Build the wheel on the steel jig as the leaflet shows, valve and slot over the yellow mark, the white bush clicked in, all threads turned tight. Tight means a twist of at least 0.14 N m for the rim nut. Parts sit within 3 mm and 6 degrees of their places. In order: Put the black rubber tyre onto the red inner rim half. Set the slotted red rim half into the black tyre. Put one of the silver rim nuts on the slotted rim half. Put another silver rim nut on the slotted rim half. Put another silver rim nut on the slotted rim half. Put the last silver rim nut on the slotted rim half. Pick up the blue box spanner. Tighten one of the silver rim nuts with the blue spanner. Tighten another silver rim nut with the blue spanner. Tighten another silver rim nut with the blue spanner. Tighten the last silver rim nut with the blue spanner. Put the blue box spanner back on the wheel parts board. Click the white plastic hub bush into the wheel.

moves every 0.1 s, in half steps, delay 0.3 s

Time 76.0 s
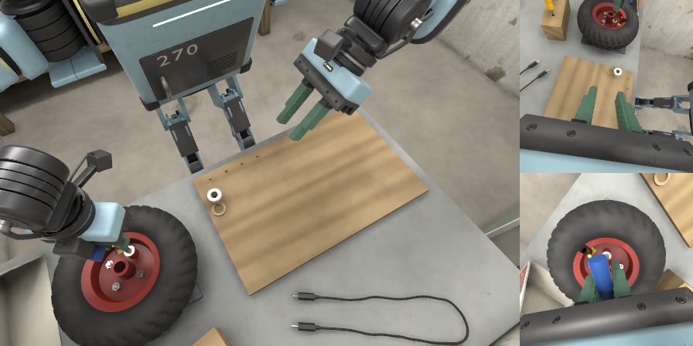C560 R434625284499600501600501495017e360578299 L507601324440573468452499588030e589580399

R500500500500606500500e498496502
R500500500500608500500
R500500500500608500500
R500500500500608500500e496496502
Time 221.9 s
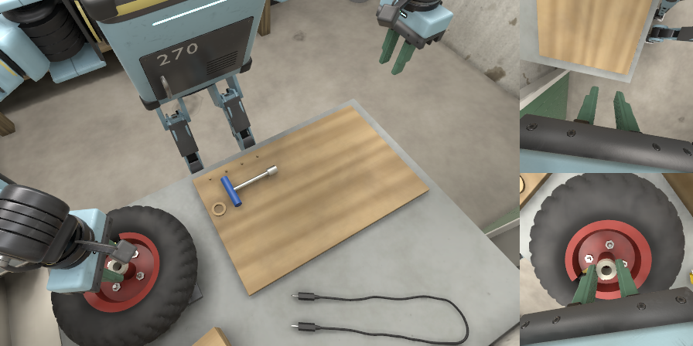C560 R433634276504600499506499400029e358587300 L561607367500600500453500588026e595568435

hold
hold
hold
R498496500
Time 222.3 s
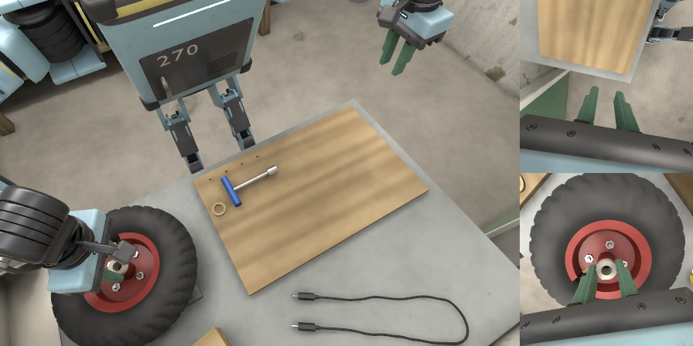C560 R432634276503600500507499400029e357587300 L561607367500600500453500588026e595568435

R498498500502500502527
hold
hold
hold
R502494500
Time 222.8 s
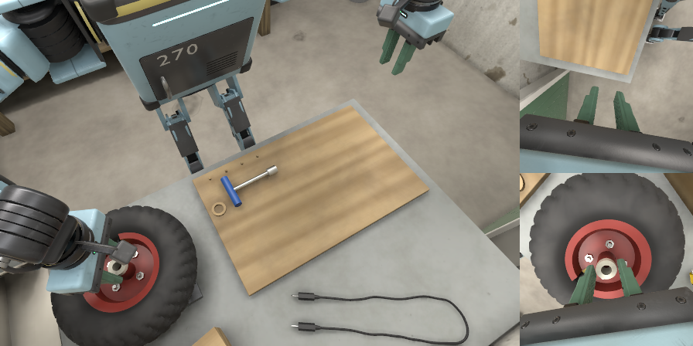C560 R432634276503600500507500400049e358587300 L561607367500600500453500588026e595568435

R502466502
R500436502e502474496
R495422509e498468500
R487422521
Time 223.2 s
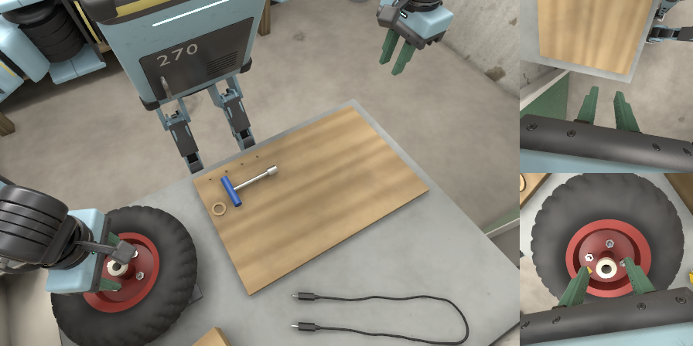C560 R432631276502600500507500400056e358586300 L561607367500600500453500588026e595568435

R480424536
R472428551
R467430558
R467436557
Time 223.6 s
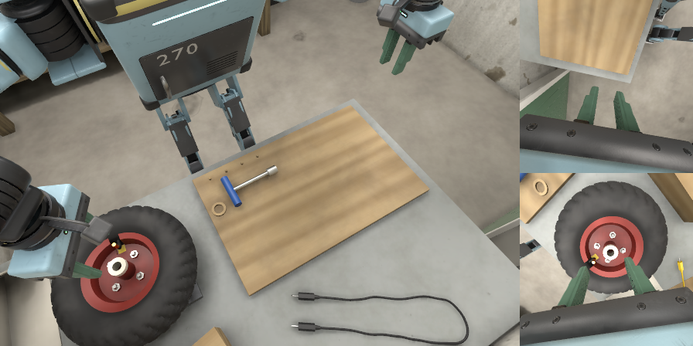C560 R430614281503600500507500400056e357580301 L561607367500600500453500588026e595568435

R480460536
hold
hold
hold
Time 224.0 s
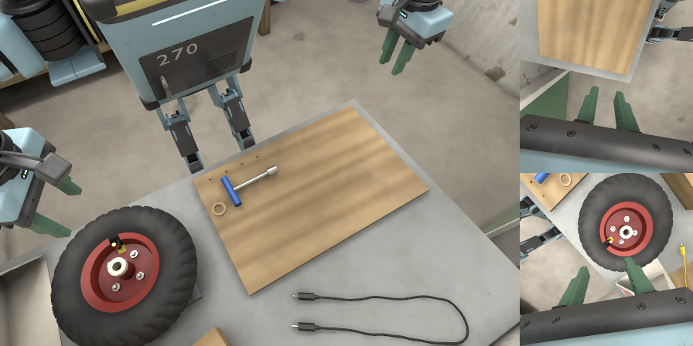C560 R424601291503600500507499400056e352576304 L561607367500600500453500588026e595568435

R500500502
hold
R500500500
hold
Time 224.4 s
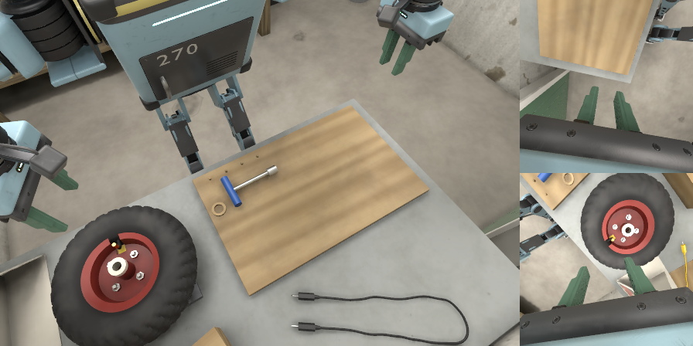C560 R424602292503600500507500400056e352576304 L561607367500600500453500588026e595568435

hold
hold
hold
hold
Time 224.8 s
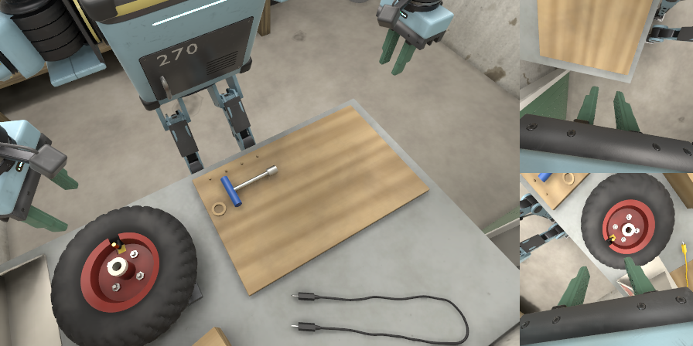C560 R424602292503600500507500400056e352576304 L561607367500600500453500588026e595568435

hold
hold
hold
hold
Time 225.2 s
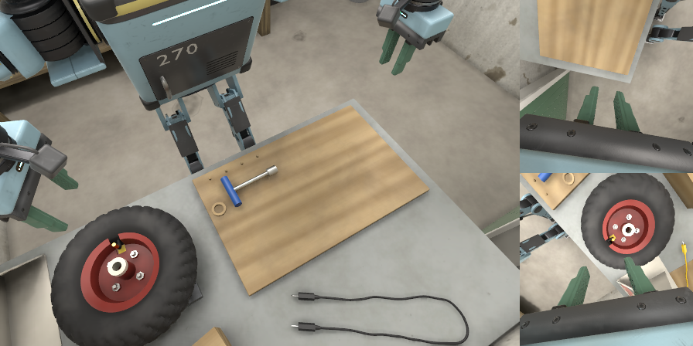C560 R424602292503600500507500400056e352576304 L561607367500600500453500588026e595568435

done
